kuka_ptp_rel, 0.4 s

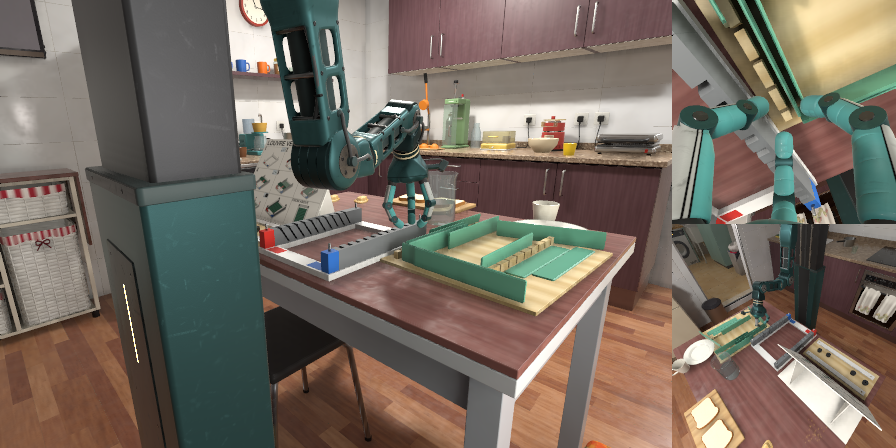R joints -12 3 108 9 -76 158, 442 79 93, 0 -11 -99, -84 -54 6, 35, tips 0 -25 152, 23 13 152, -22 13 152. Torso joints 748. Base. Camera -252 -448 322, 64 73 -26, 75 -66 -2

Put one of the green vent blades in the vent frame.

PTP_REL {A1 15.64, A2 7.26, A3 -8.88, A4 10.80, A5 -1.34, A6 -13.16}
GRIP(24.2)
SET_thumb({thumb_x 0.0, thumb_y -0.5, thumb_z 2.5})
SET_index({index_x 1.7, index_y 1.0, index_z 4.2})
SET_middle({middle_x -1.5, middle_y 0.8, middle_z 4.2})
